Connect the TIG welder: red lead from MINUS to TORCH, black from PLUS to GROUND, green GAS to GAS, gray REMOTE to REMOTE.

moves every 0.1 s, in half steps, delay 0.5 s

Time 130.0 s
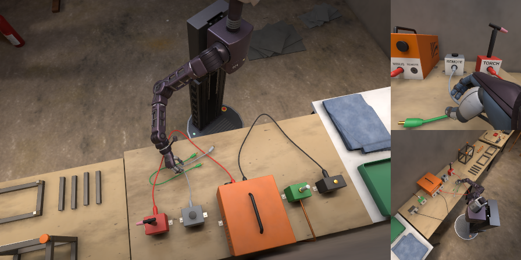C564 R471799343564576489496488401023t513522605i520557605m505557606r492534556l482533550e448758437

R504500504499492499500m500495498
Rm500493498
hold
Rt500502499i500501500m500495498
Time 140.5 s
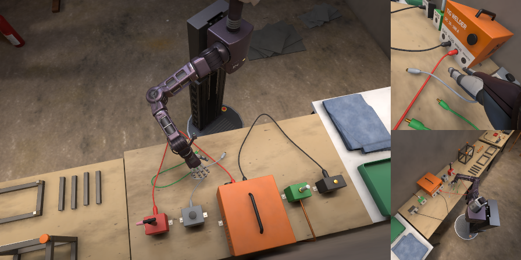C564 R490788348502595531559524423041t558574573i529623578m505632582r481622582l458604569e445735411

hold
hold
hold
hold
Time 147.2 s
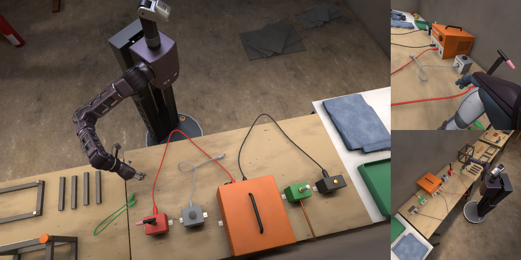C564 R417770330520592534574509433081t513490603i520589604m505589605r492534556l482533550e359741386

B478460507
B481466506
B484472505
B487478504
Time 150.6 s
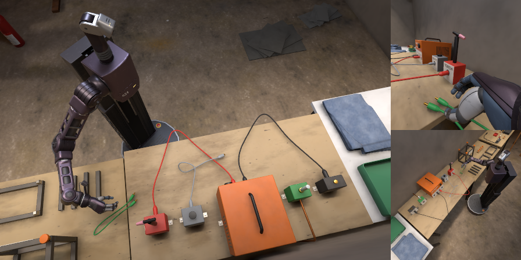C564 R390799294558574533568477430028t513519605i520559605m505560605r492534556l482533550e334764358

R501498501500500500500
Rr500500501
hold
R508500506t500501500i500499500m500498500
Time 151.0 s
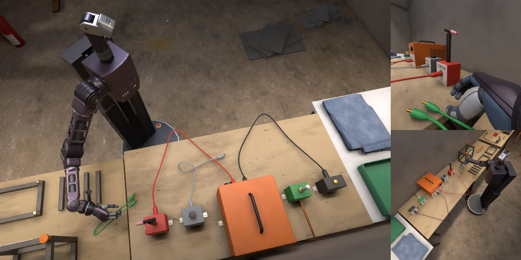C564 R392802289563571531565474429018t513525604i520556605m505556605r492533554l482533549e339765355

R522506513
R540514521
R556520527
R558528529
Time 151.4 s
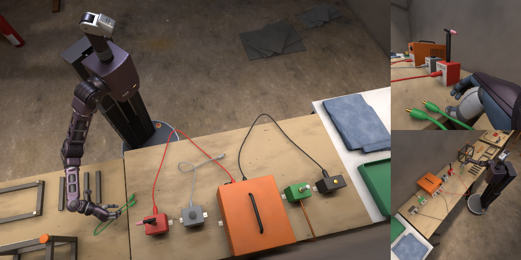C564 R392802289563571531565474429022t513522605i520556606m505557606r492534555l482533550e339765355

R551540527
R534544520
R520540514
R509530510t500505500i500494500m500495500
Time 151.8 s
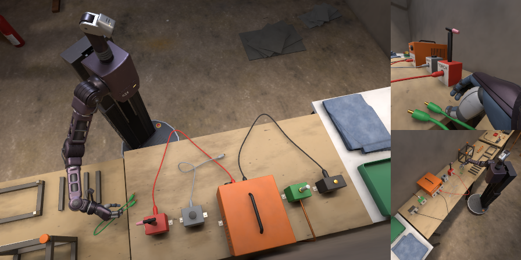C564 R397804292563571531565474429019t513523604i519555606m505555605r492534555l482533550e341767357

R504520507
R500512506i500494500m500494500
Rt498500500i500498499m500499499
R501508504t498507497i499493497m500495497r500500499l500500499
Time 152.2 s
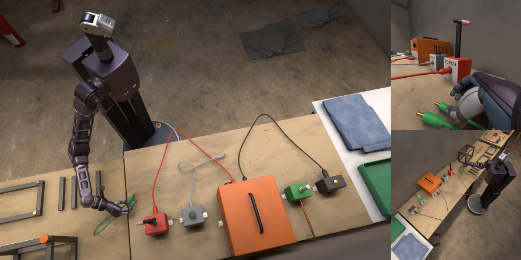C564 R405810296563571531565474429019t513523604i520555606m505555605r492534555l482533550e344771359

Rt499515494i498489495m499491495r500500497l501500498
Rt500520492i498486495m499488495
Rm499489495l501500498
R500494503i498488496r500500498l500500498
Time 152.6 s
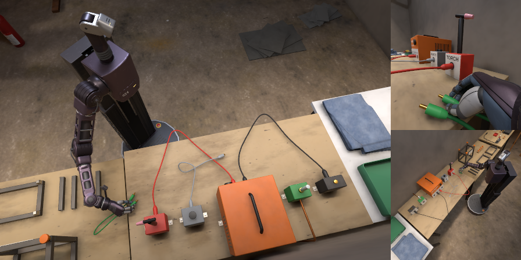C564 R406814297563571531565474429012t515528604i520552606m505552606r492534555l482533550e346772360

R500478503r500500498
R501446501r500500498l500500498
R501412501t500513495i498492497m501493497r500500498e452472497
R500386508503500503500r500500498l501501498
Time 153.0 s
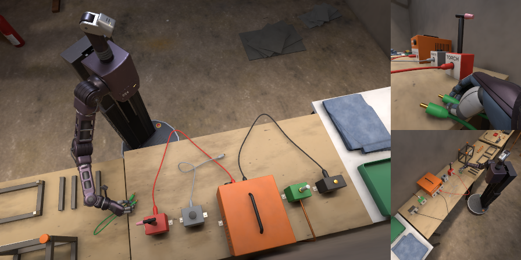C564 R406814297563571531565474429010t515529604i520551605m505551605r492534553l482533548e346772360

R499372517507500505500t501516494i499491497r500500498
R498372537518498508500t501519493i499490497m499491496r500501498l500501498
R497380559529498514500t502521492m499490496
R494390580540496518500i498490496m499490495
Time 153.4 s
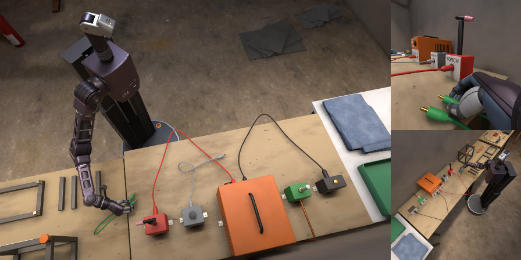C564 R406811297563571531565474429009t514529604i520550605m504550605r492534551l482533546e344772360

R495396590546496518500t503520492r500501499l500501499
R492408596547498514500m499489495
R491420601546500510500
R490438597542502505500
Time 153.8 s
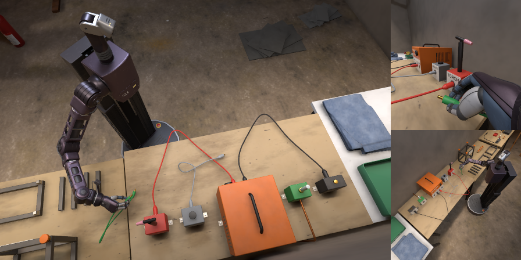C564 R405786301560572536566482427009t513528604i520549605m505551605r492534548l482534544e328759359

R491452586537502502500r499501500
R494470556524502500500
R497486530513500499500
hold
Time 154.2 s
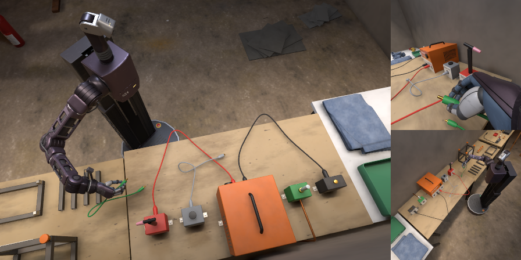C564 R403767318552565556567509427009t513528604i520550605m505551605r492535547l482535543e318748359

hold
hold
hold
Rt504520492
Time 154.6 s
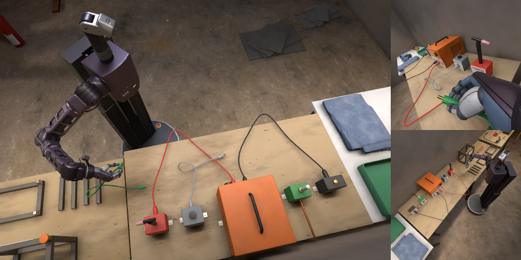C564 R401759333552554567566525429009t513528604i520549605m505551605r491536547l482535543e315748364

R503498500
R507488502
R511470503501500499500
R517448507
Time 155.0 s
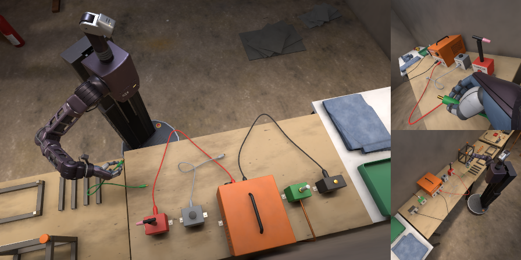C564 R401759333552553568566525430009t513528604i520549605m505551605r491536547l482535543e315748364

R521432508500500497500
R525422510500500497500
R528416510502500496500
R528414510502500496500e509460462
